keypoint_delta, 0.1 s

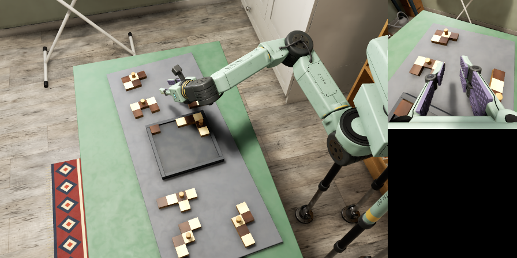R -99 1054 877, -52 63 58, 76 4 64, 30. Base. Camera 1163, -1 83 55, 100 1 0

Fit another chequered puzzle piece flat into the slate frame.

R450502530509496517515496511
